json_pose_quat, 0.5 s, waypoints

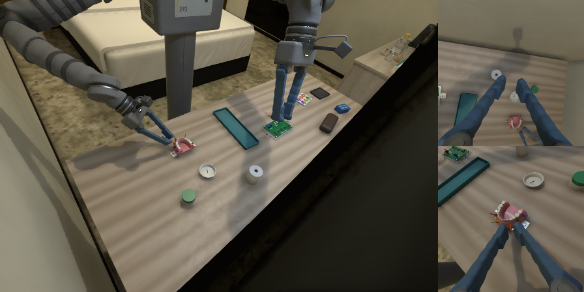R 440 -305 50, 47 54 -69, 73 -69 -4, 12. L 712 -123 306, 35 -20 -91, -1 -98 21, 22. Camera 896 -529 609, -45 49 -75, 60 79 16
{"right": {"position": [0.440, -0.305, 0.050], "rotation": [0.173, -0.848, -0.357, -0.352], "gripper": 0.012}, "left": {"position": [0.712, -0.123, 0.306], "rotation": [0.104, 0.978, 0.014, 0.180], "gripper": 0.022}}

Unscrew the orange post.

{"right": {"position": [0.442, -0.306, 0.052], "rotation": [0.339, -0.902, 0.184, -0.195]}}
